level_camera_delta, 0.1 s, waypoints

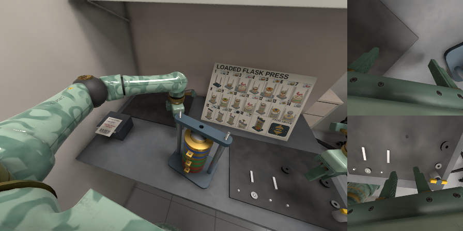R 434 406 141, -1 100 0, 100 1 5, 36. L 10 474 440, -2 100 1, 18 1 -98, 110. Base. Camera 538, 0 72 70, 100 0 0

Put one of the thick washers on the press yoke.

R580540460500526500500 L500501500500500499500 B500500500
